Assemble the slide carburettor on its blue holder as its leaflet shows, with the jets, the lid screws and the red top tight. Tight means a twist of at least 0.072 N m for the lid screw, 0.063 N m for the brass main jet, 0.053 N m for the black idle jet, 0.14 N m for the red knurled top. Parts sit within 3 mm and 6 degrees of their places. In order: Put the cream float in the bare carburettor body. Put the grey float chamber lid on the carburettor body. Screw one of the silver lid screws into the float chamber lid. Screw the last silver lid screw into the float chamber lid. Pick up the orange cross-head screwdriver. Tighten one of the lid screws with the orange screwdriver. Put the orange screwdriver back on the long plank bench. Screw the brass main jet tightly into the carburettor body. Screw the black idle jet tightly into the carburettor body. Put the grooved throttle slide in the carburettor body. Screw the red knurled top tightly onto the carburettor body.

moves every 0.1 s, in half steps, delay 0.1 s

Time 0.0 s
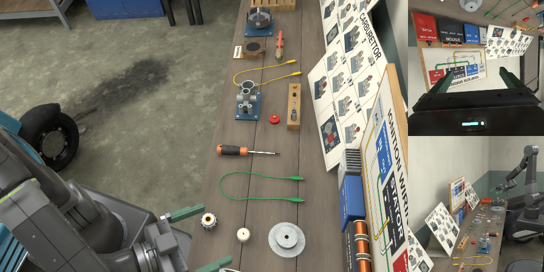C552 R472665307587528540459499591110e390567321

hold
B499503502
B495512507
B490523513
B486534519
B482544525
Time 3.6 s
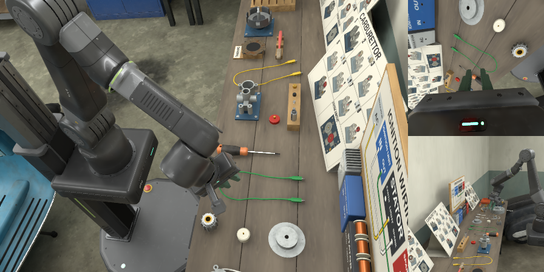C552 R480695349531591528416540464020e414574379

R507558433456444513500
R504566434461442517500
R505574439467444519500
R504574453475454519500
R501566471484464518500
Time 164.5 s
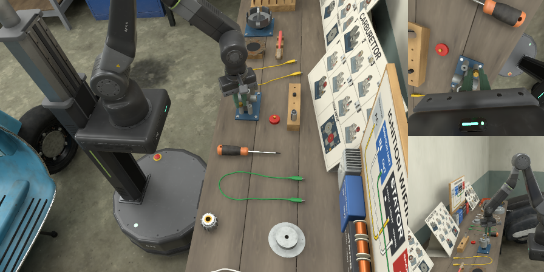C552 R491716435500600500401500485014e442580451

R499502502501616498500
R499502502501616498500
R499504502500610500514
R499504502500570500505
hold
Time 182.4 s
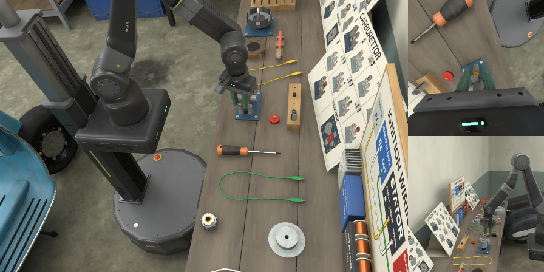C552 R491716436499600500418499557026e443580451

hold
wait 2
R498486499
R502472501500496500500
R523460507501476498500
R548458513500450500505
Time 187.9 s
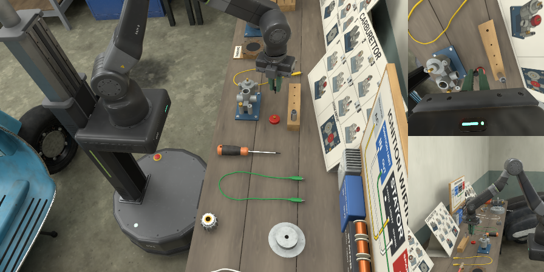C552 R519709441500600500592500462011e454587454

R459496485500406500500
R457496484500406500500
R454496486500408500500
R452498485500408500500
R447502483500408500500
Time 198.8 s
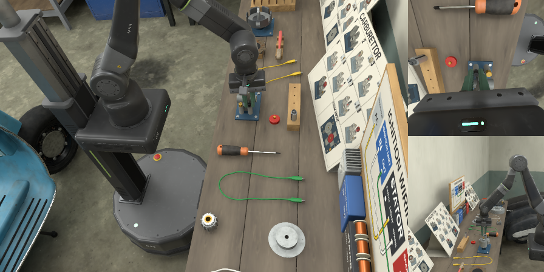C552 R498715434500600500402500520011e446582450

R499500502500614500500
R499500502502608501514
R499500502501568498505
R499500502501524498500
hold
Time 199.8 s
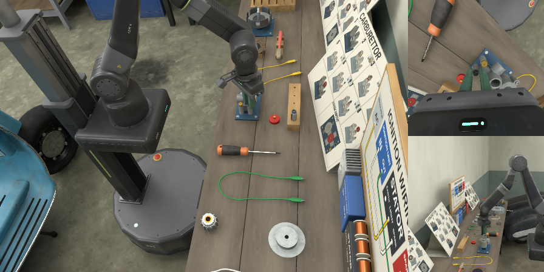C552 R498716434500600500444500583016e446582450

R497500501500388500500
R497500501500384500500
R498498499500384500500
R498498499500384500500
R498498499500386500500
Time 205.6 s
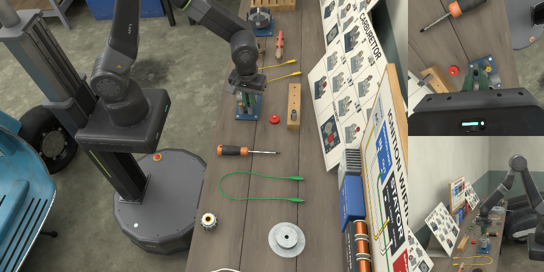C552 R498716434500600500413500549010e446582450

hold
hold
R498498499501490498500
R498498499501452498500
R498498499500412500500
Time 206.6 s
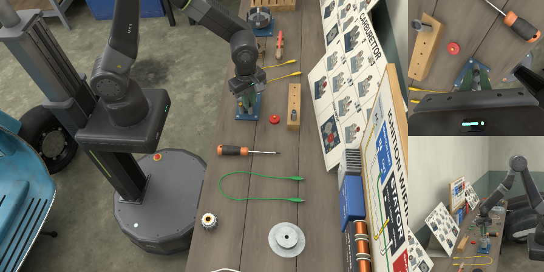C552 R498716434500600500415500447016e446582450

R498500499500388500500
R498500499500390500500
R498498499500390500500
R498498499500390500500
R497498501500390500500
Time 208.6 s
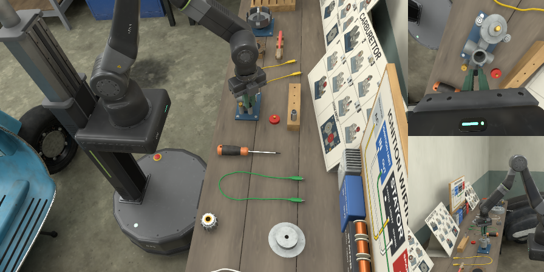C552 R498716434500600500596500528010e446582450

R499500502502614501500
R499500502502616501500
R499500502500616500500
R500500500500616500500
R500500500501616498500
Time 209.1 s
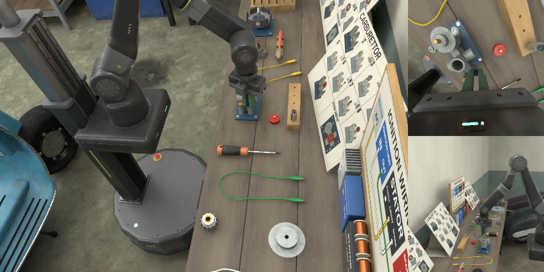C552 R498716434500600500571500430010e446582450

R502500501500616500500
R502500501500616500500
R502500501501614498500
R502500501499614497500
R502500501500614500500
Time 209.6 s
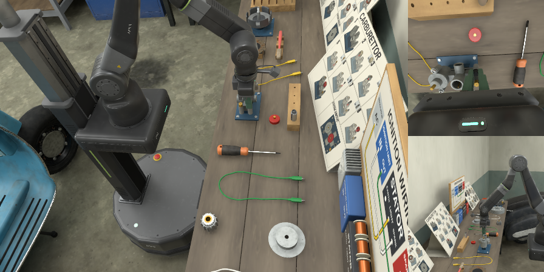C552 R498716434500600500472500404010e446582450

R500500500501614498500
R500500500501616498500
R500500500500616500500
R500500500500614500500
R500500500500612500500
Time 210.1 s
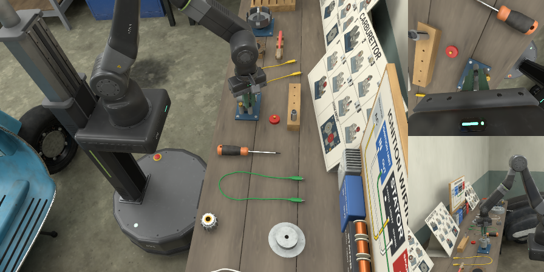C552 R498716434500600500402500480010e446582450

R500500500498612499500
R500500500498606499514
R500500500501566498506
R500500500501524498500
hold
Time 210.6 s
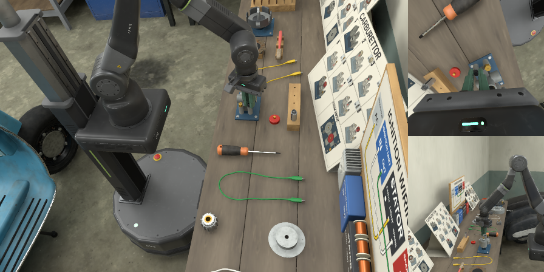C552 R498716434500600500418500558018e446582450

hold
hold
hold
hold
R498486499
R501472498500494500500
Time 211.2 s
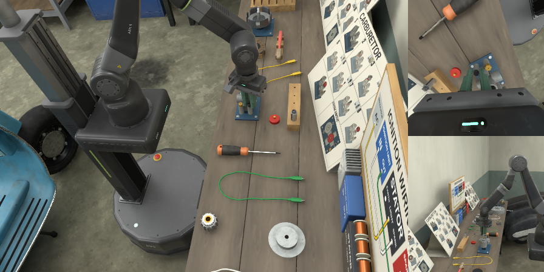C552 R498716434500600500419500558016e446582450

R519468491500464500504
R543472484500432500507
R552480481500412500500
R550488480500404500500
R545492483500400500500
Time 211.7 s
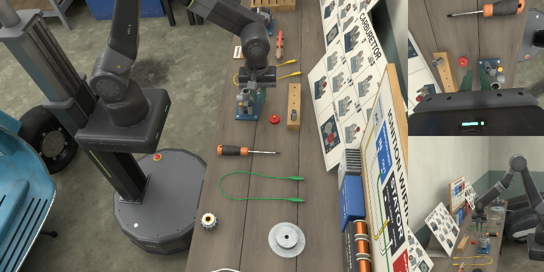C552 R507709431500600500400500509023e446582449

R543494484500400500500
R543496484500400500500
R543498482500400500500
R545498483500400500500
R547500483501400498500
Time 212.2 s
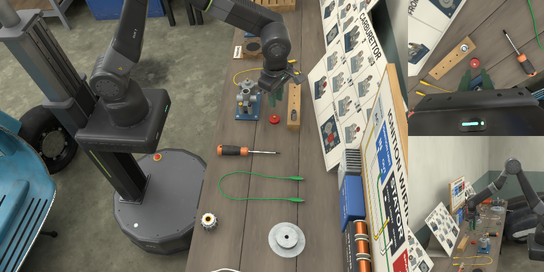C552 R520708426500600500435500424023e453587446

R552502481501404498500
R552506481500416500500
R536512486498446499500
R517514493498474499500
R503508499
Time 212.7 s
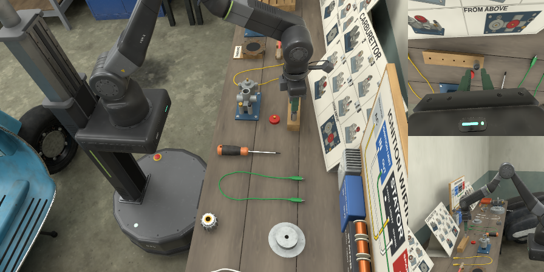C552 R532710421500600500500500400023e462594444

R498502499501498498500
hold
hold
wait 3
R500510500
R500520500
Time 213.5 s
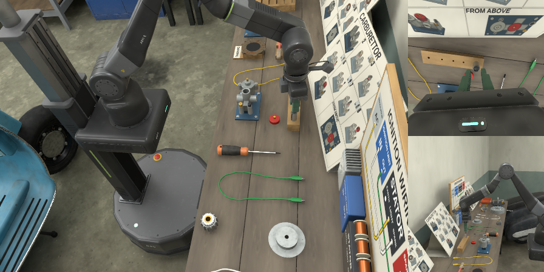C552 R532711421500600500502500400023e463595443

R500522500
R498516499
R497508501
R497502501
hold
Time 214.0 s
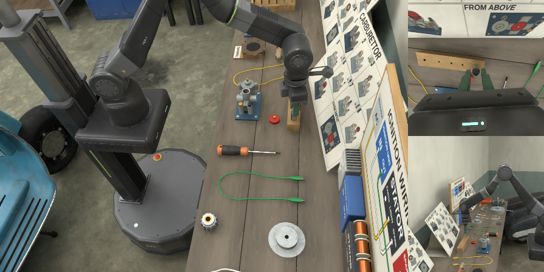C552 R533716421500600500502500400023e465597443

R498498499500500500477
hold
hold
hold
hold
hold
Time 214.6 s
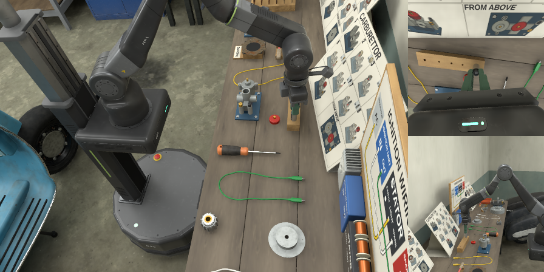C552 R533716421500600500502500400012e465597443

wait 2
R498492499
R497482501500502500500
R490462505500508500500
R479446512500518500500
R459438525500534500500
R440436538500546500500
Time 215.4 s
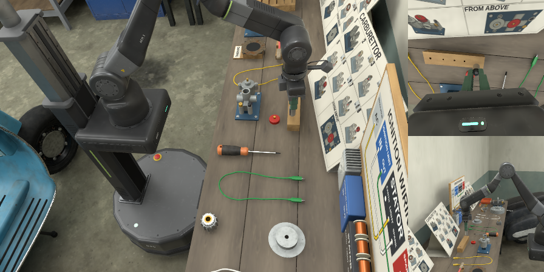C552 R531709423500600500495500400012e460593444

R424446547500556500500
R416460553502560501500
R411476556501560503500
R411486556499556502500
R422494549500544500500
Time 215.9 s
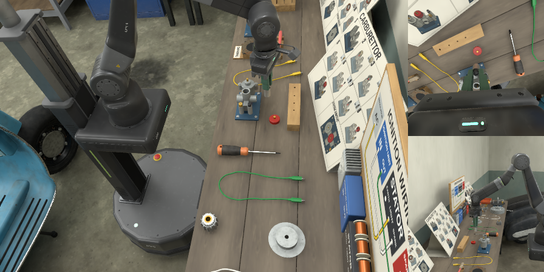C552 R511696436500600500446500416012e440579451

R437502539502532501500
R459510525502518501500
R479512512500508500500
R492508504
hold
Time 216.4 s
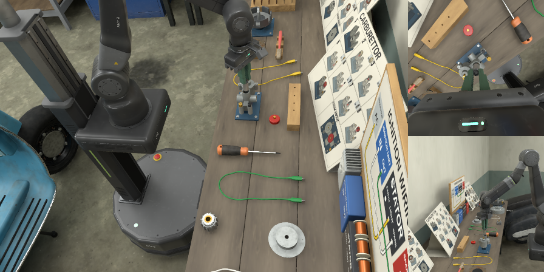C552 R497697445500600500426500433012e431574454

R498498499
hold
hold
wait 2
R498502499
R500506500500504500500
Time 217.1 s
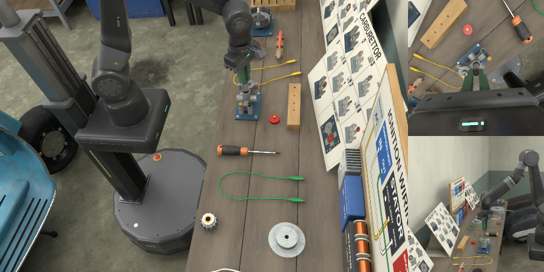C552 R496698445500600500426500433012e431574454

R501508498
R501508498
R498510499
R497510501
R498508499
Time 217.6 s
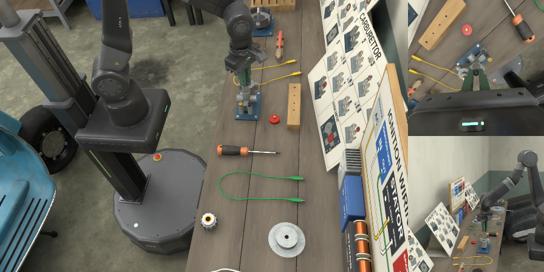C552 R497701445500600500425500434012e433575454

R498508499
R498510499
R498510499
R498510499
R498510499
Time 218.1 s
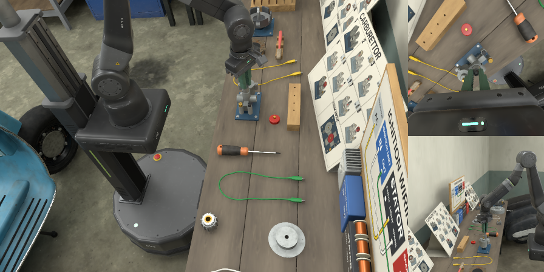C552 R497703445500600500425500434012e435576455

R498508499
R497508501
R497508501
R498510499
R498510499
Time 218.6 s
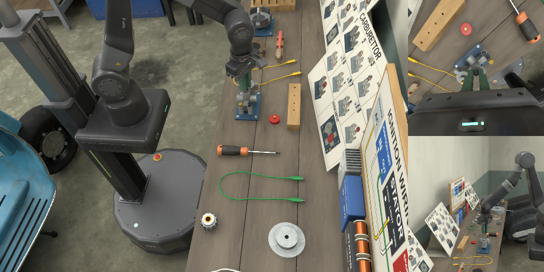C552 R497706445500600499425500434012e437577455

R498510499
R498508499
R498508499
R498506499
hold
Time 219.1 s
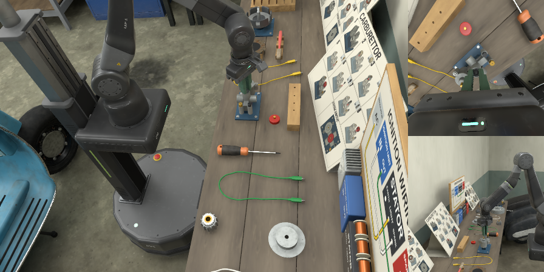C552 R497709445500600500425500434012e439578455

hold
R500500500500500500515
R499500502500500500508
hold
R498500499
hold
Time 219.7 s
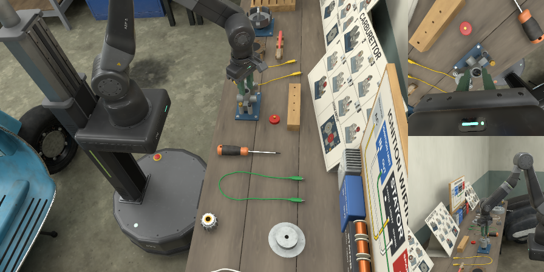C552 R497709445500600500425500434027e440578455

hold
hold
hold
R498492499
R503484497500498500528
R522486484500480500500
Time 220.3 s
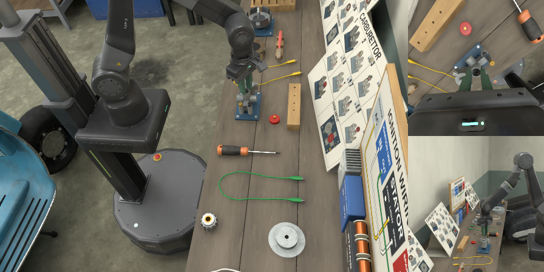C552 R497708445500600500425500434020e439578455

R544496468500458500500
R560510456500434500500
R564524451500416500500
R559542454500408500500
R550554461500408500500
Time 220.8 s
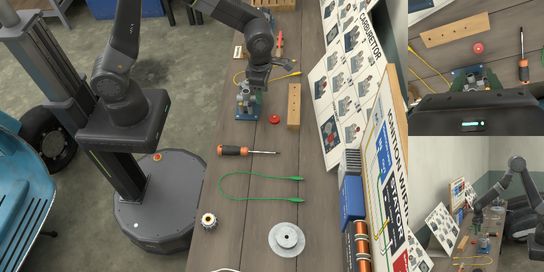C552 R511711435500600500471500404048e448583451

R536560474501424498500
R522558484501446498500
R509542492499470497500
R501526498499488497500
hold
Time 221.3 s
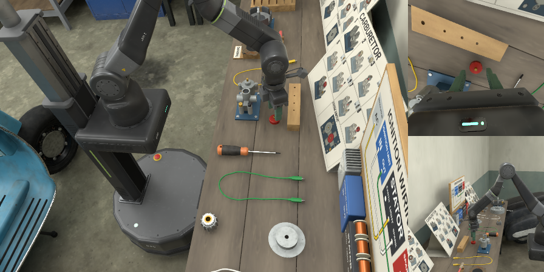C552 R518725429500600500523500403048e462594447

R498502499500500500500
hold
hold
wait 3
R499508502
R499520502
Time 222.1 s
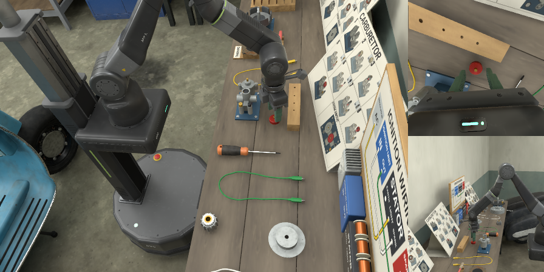C552 R518726429500600500524500403048e463595447

R497524501
R498522499
R498520499
R498518499
R498510499
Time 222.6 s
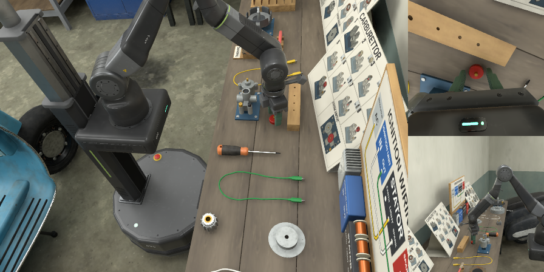C552 R518732429500600500524500403048e467598447

hold
hold
R497498501500500500460
R499498502500500500460
R500498500500500500460
R498498499500500500460
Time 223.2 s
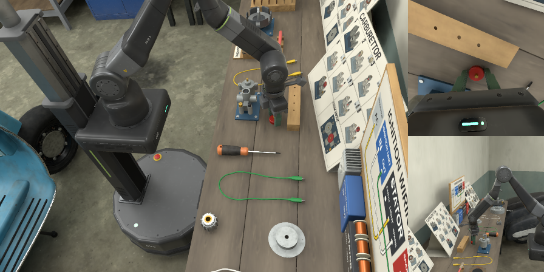C552 R518733430500600500524500403035e467599447

hold
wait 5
R498492499
R498480499500496500500
R496462501500470500500
R492446504500442500500
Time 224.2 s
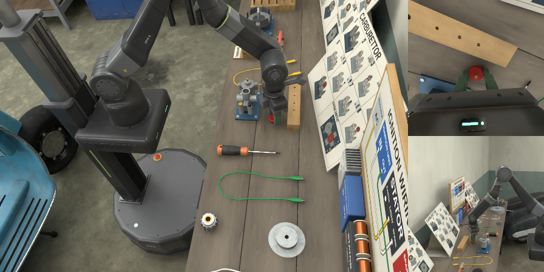C552 R518732429500600500525500403035e466598447

R489438507500422500500
R487440508500410500500
R484446510500404500500
R482452511500404500500
R479456514500404500500
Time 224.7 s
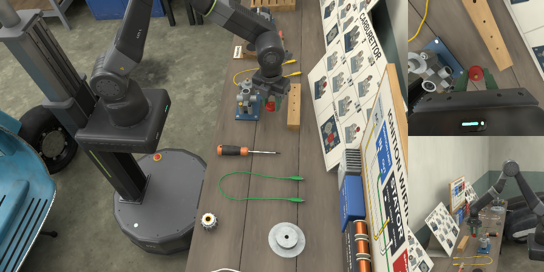C552 R515717431500600500584500445035e456589449

R476460516500404500500
R471462518500404500500
R468466521500404500500
R465470525500404500500
R460474527500406500500
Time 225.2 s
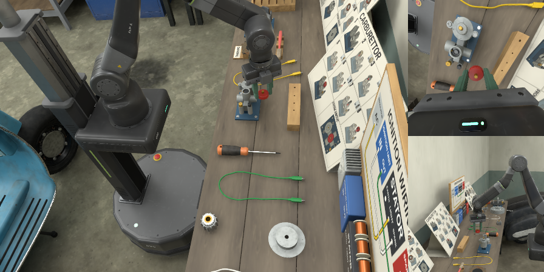C552 R509706436500600500595500532035e445581451

R452480533500408500500
R449488534500416500500
R462500526502442501500
R477510514502470501500
R490510505499488502500
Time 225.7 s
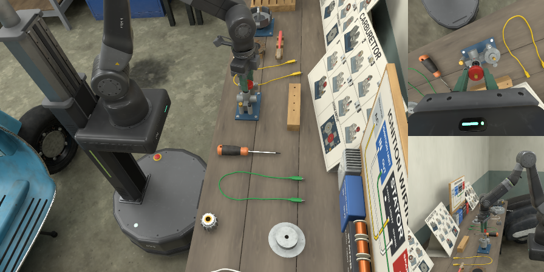C552 R497702444500600500545500589035e435576454

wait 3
R498498499
hold
hold
R498500499
R498506499
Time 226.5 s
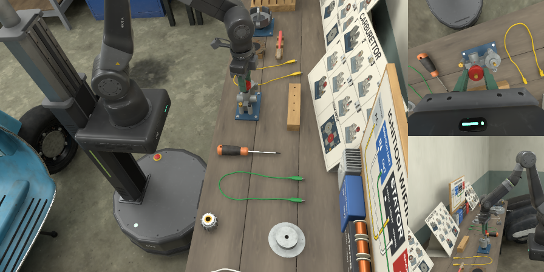C552 R496704445499600500540501592035e435576455

R498508499
R498508499
R496508499501500498500
R496510499
R497508501
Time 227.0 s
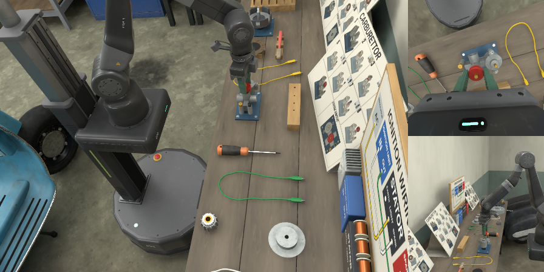C552 R496706445500600500540500592035e437577455

R497508501
R498510499
R498510499
R498508499
R498508499
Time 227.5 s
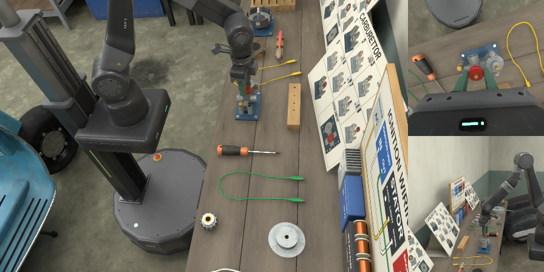C552 R496709445500600500540500592035e439578455

R498506499
hold
hold
R498500499500548500500
R498500499500598500500
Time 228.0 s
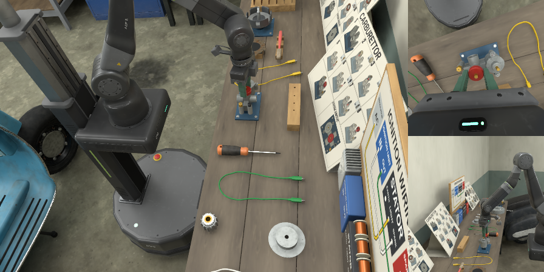C552 R496710445500600500544500590035e440579455

R498500499500614500500
R498500499500614500500
R498500499500614500500
R498500499500616500500
R498500499500616500500
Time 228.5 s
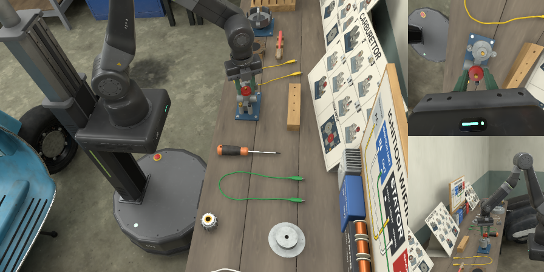C552 R496710445500600500600500504035e440579455

R498500499500616500500
R499500497500616500500
R499500497500614500500
R497500497500614500500
R496500499500616500500
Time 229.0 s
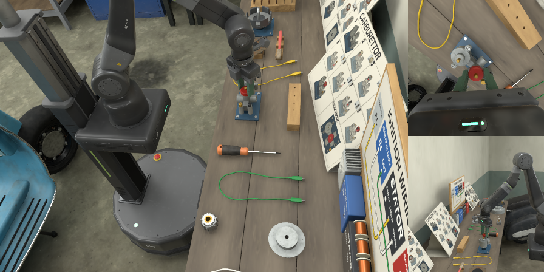C552 R497710445500600500550500413035e440579455

R496500499500616500500
R496500499500616500500
R496500499500616500500
R496500499500614500500
R496500499500614500500
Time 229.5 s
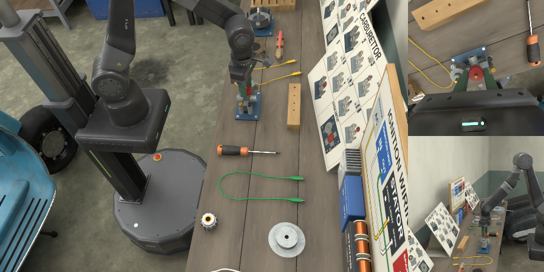C552 R497710445500600500446500416035e440579455

R496500499500616500500
R496500499500616500500
R496500501500616500500
R496500501500616500500
R496500501500614500500
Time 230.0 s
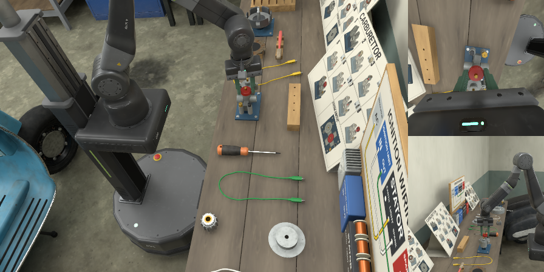C552 R496710445500600500400500510035e440579455

R497500501500614500500
R497502501500608500514
R497500501500568500507
hold
hold
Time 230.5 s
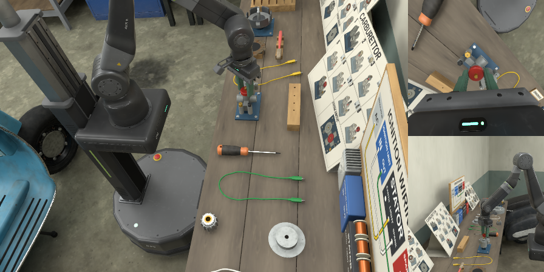C552 R496710445500600500441500581036e440579455

R498500499500500500500
hold
R498500499500492500500
R498498499500452500500
R498498499500408500500
R500498500500388500500
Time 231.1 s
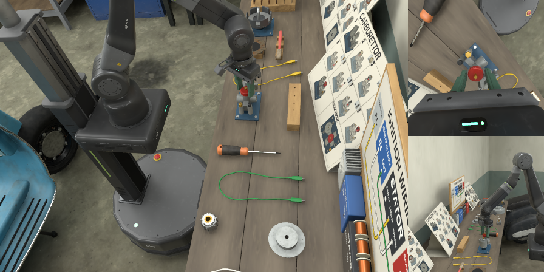C552 R496711445500600500429500571042e440579455

R500500500500384500500
R498498499500384500500
R498498499500386500500
R498498499500386500500
R498500499500384500500
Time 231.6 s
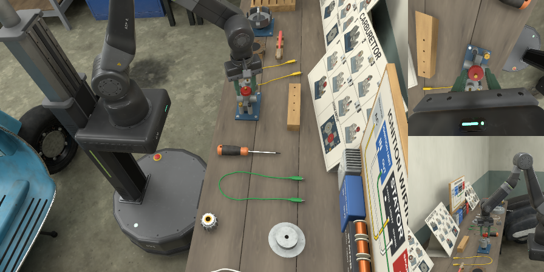C552 R496710445500600499404500472042e440579455

R498498499500384500500
R498498499500386500500
R498498499500386500500
R498500499500384500500
R498498499500384500500
